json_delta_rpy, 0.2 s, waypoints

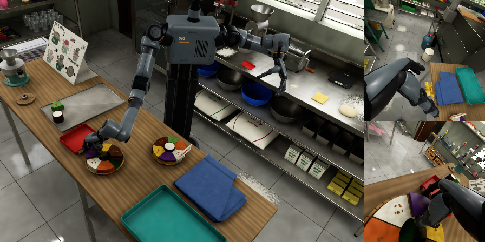R 556 -537 52, 0 -1 -100, -48 -88 1, 34, tips 18 11 124, 26 79 125, 6 45 63, -14 43 56. L 513 306 430, 32 -70 -64, -61 -67 42, 96, tips 17 13 122, 29 -106 123, 6 -107 125, -18 -107 121. Base. Camera 1587 -309 1188, -73 15 -67, 12 99 9

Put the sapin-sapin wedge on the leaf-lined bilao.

{"right": {"position": {"x": -0.1, "y": -0.6, "z": -7.6}, "rotation": {"roll": 0.0, "pitch": -0.1, "yaw": 0.0}, "grip": 0.20, "thumb": {"thumb_x": 2.3, "thumb_y": 15.2, "thumb_z": -1.2}, "index": {"index_x": -1.0, "index_y": -14.7, "index_z": -2.1}, "middle": {"middle_x": 0.0, "middle_y": 0.0, "middle_z": 0.8}, "ring": {"ring_x": 0.2, "ring_y": -0.4, "ring_z": 0.7}}, "left": {"position": {"x": -0.2, "y": -0.1, "z": 0.1}}}
